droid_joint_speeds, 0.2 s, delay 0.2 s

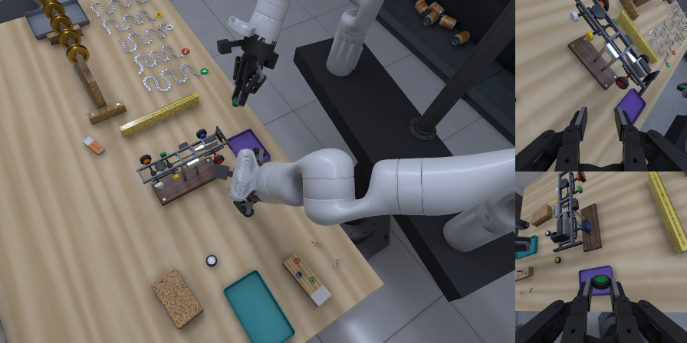R joints 12 13 3 127 -66 17 46, 503 -171 149, 48 35 -80, 2 -92 -39, 25. L joints -11 41 -41 90 -6 35 17, 596 48 145, 18 -55 -81, -53 -75 39, 40. Camera 744 364 828, -25 -41 -88, -91 40 7

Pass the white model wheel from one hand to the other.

[0.57, 0.19, 0.67, -0.33, 0.48, 0.21, -0.96, 1.00, 0.01, -0.03, 0.21, 0.08, 0.14, -0.25, -0.01, 0.53]
